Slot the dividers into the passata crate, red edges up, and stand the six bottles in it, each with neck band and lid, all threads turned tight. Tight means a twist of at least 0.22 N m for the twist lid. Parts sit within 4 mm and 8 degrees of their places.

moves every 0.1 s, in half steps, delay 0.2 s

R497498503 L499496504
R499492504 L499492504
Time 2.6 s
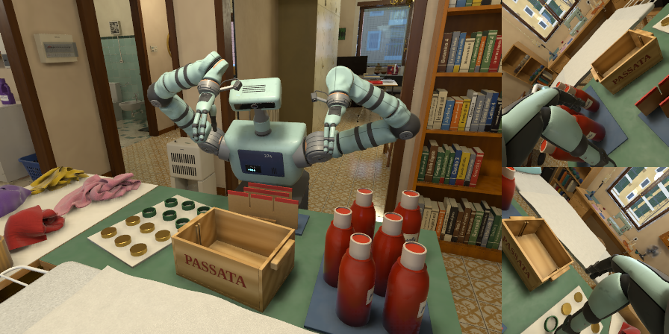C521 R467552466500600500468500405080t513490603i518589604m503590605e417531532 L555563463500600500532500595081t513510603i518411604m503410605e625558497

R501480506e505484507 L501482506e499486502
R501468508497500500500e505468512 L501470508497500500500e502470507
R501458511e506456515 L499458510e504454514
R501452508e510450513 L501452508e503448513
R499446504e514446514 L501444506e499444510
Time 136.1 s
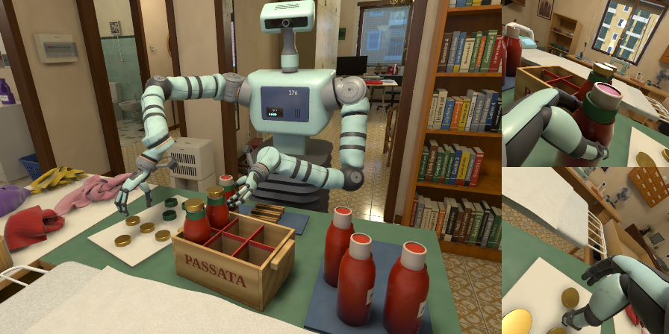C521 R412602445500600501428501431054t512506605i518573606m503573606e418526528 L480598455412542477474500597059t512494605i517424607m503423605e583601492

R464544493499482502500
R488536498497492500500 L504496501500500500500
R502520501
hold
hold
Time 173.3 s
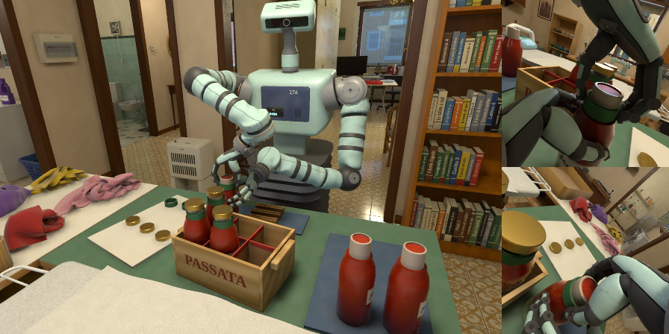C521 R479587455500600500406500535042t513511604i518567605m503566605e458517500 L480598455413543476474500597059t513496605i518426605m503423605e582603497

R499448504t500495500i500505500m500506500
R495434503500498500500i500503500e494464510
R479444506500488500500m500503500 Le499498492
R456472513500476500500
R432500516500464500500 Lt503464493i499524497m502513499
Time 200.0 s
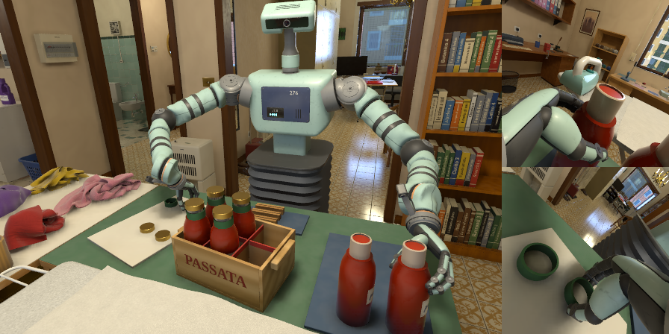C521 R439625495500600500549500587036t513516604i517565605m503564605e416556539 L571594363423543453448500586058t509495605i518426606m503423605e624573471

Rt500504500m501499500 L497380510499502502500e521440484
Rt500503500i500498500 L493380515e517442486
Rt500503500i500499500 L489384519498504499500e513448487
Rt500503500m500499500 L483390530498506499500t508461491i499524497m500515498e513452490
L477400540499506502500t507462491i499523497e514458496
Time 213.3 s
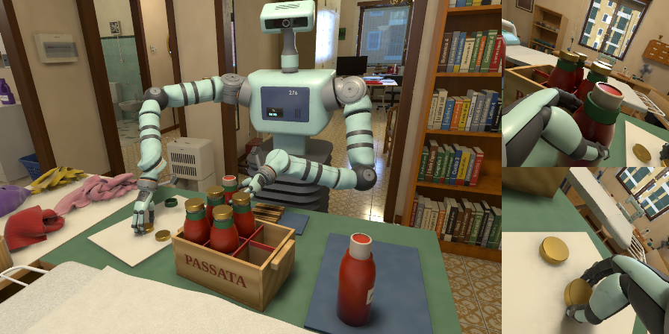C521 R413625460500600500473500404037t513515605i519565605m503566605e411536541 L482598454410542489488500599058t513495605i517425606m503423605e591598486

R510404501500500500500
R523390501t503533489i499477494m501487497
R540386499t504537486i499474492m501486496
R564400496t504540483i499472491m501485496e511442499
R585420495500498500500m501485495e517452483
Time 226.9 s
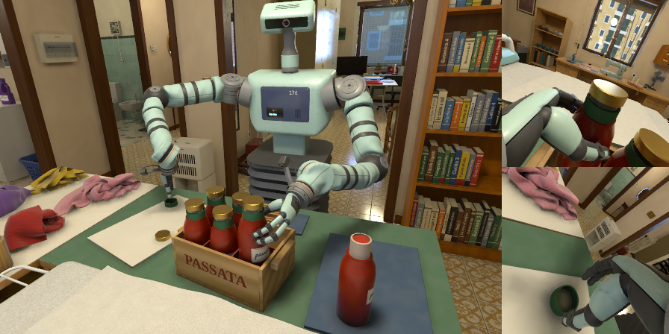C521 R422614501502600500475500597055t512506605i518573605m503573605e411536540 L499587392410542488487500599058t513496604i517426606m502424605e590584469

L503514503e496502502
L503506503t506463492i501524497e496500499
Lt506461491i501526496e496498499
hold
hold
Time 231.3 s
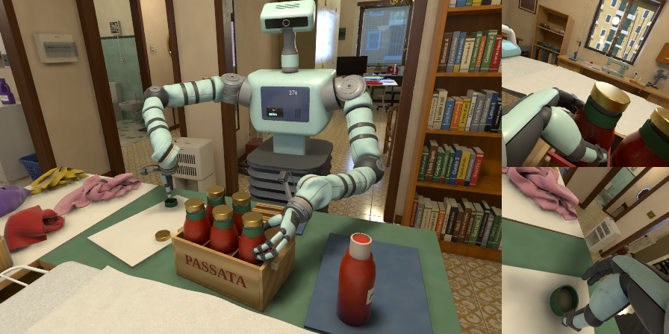C521 R422614501502600500475500597055t512506605i518573605m503573605e411535540 L499595392410543487486500599058t510497605i518428605m503425605e589586471

L503490503t508456489
L503488503
hold
hold
Lt509456489i499527495m501516498
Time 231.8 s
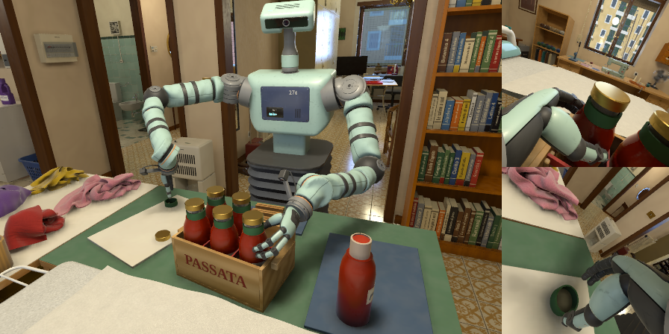C521 R422614501502600500475500597055t512506605i518573605m503573605e411535540 L499594391410542487486500599058t510497605i518428605m503425605e589586471

hold
hold
hold
L503492505
L503490505
hold
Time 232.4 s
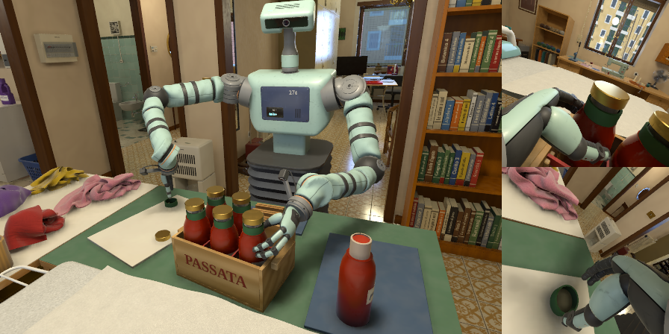C521 R422614501502600500475500597055t512506605i518573605m503573605e411535540 L499594391410542487486500599058t513497605i518428605m503425605e589586471

hold
hold
L503494503
L502496501
L502498501
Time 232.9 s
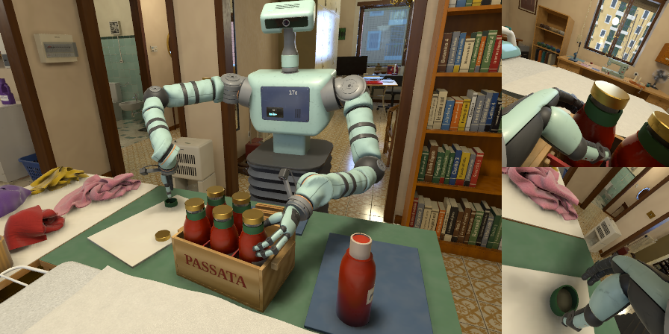C521 R422614501502600500475500597055t512506605i518573605m503573605e411535540 L499594392410542487486500599058t513497605i518428605m503425605e589586471

L503496503
L504496501
L503498500
L502498501
L502498504
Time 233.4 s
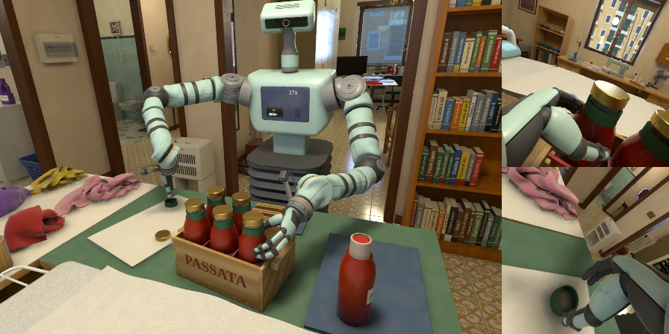C521 R422614501502600500475500597055t512506605i518573605m503573605e411535540 L499595391410542487486500599058t513497605i518428605m503425605e589586471

hold
L503496503
L503496503
hold
hold
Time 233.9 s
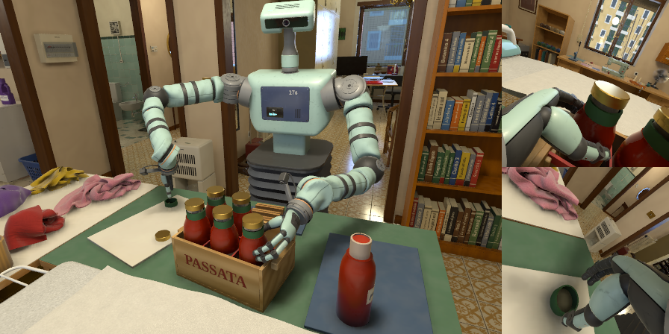C521 R422614501502600500475500597055t512506605i518573605m503573605e411535540 L499596391410542487486500599058t513497605i518428605m503425605e589586471

hold
L500498503t502477498i499514499m500508499
Lt499500500i500500501m500500501
L503496503t500501500i500499500m500499500
Lt500501500i500498500m500498500
L502498501500502500500t501501500m500498499
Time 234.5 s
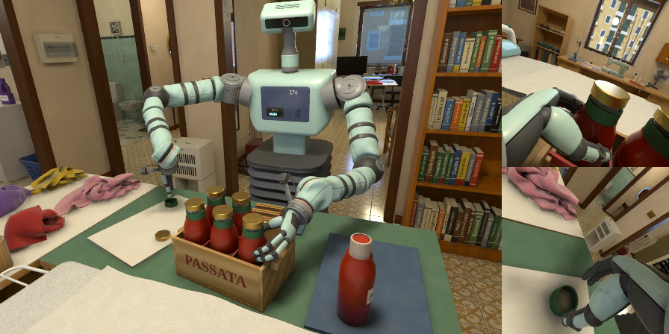C521 R422614502502600500475500597055t512506605i518573605m503573605e411535540 L499596391410542487486501599061t513499605i517427606m503424606e589586471

Lt501501500i500497500m500497500
Lt500506500i500492500m500492500
Li500492500m500494500
Lt499503500
hold
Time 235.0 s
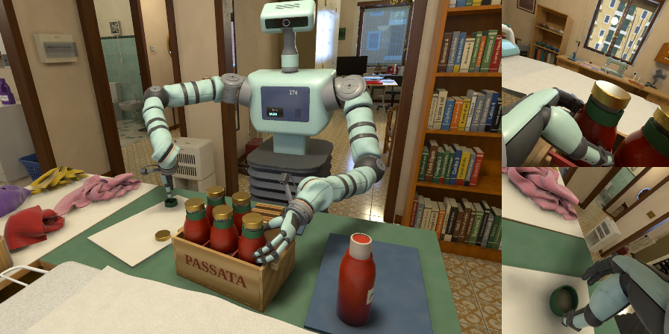C521 R422614501502600500475500597055t512506605i518573605m503573605e411535540 L499596391410542488487501599072t513504605i517420606m503418606e589585471

Li500499500
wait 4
L503496500
hold
hold
hold
L516484506
L533468507e534494494
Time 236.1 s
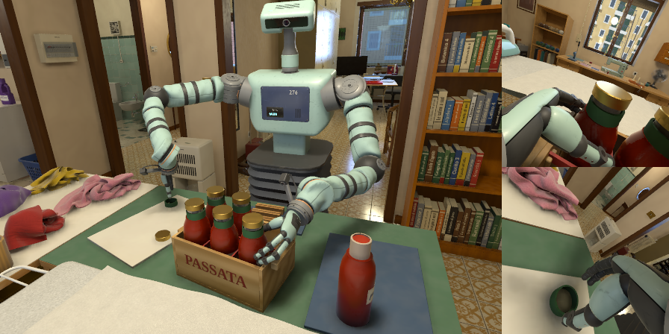C521 R422614501502600500475500597055t512506605i518573605m503573605e411535540 L499596391410542488487501599077t513505605i517416606m503416605e589585470

L545458509e545490493
L554458511500498500500e548492498
L564470520500496500500
L577488530500492500500
L594504540500488503500
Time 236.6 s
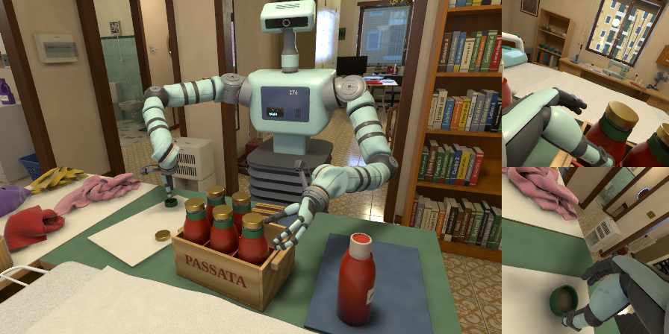C521 R422614501502600500475500597055t512506605i518573605m503573605e411535540 L510588393411543487485501599077t513505605i517416606m503416605e599584470

L608516543500484503500
L613518527500482500500
L615516502500478500500
L608512470500474500500e539500528
L596510444500474500500e520492504
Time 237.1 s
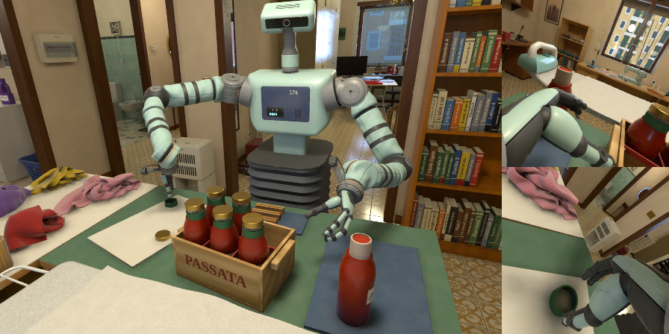C521 R422614502502600500475500597055t512506605i518573605m503573605e411535540 L538591400413542474471500596077t513505605i517416606m503416605e618591485

L577504429500476500500e502490486
L561500426500478500500e486490476
L543498442500482500500e484492476
L528496463500488500500e486494483
L514496483
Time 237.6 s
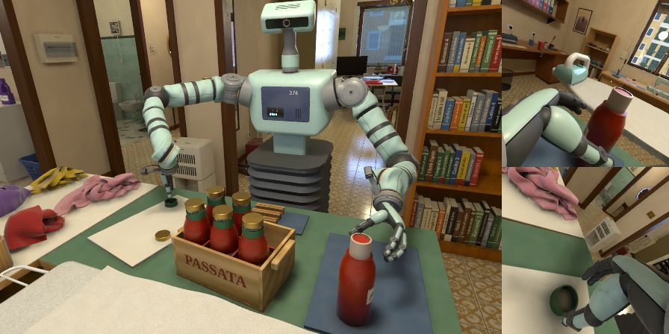C521 R422614501502600500475500597055t512506605i518573605m503573605e411536540 L560593383421542456452500587077t513505605i517416606m503416605e623589485

hold
hold
hold
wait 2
L499496502
hold
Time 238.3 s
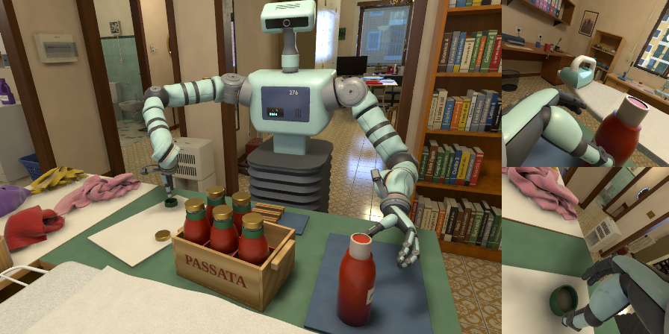C521 R422614501502600500475500597055t512506605i518573605m503573605e411536540 L563593379422542453448500586077t513505605i517416606m503416605e622588483

hold
R502510504500500503500 L484502494
R501522506499500504500 L467508483
R499530504 L458510475
R500532503 L454510474
R502530501 L458508478
R500526503 L467506483
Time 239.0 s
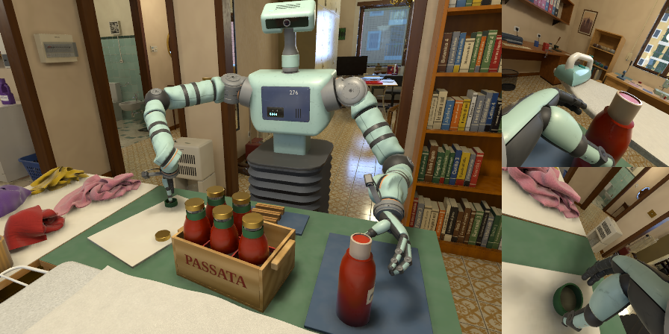C521 R422619502500600500475500597055t512506605i518573605m503573605e412538539 L557595376422542453449500586077t513505605i517416606m503416605e615589480

R500512503 L482502493
hold
L502496501
hold
Rt501502500i500497500m500497500 Lt500497500i500502500m500503500
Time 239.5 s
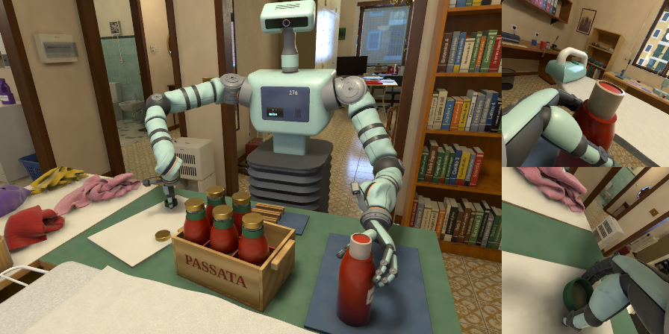C521 R422625502500600500475500597055t512506605i518573605m503573605e413542538 L549597372422542453448500586077t513505605i517416606m503416605e607589477

Rt501504500i500495500m500495500 L500496503498498499500t500492500i500507500m500508500
Rt501504500i500495500m500495500 Lt500488500i500511500m500512500
Rt500504500i500495500m500495500 Lt500489500i500510500m500512500
Rt500504500i500496500m500495500 Lt500497500i500501500m501500500
Rt500504500 Lt500485500i500506500m501504499
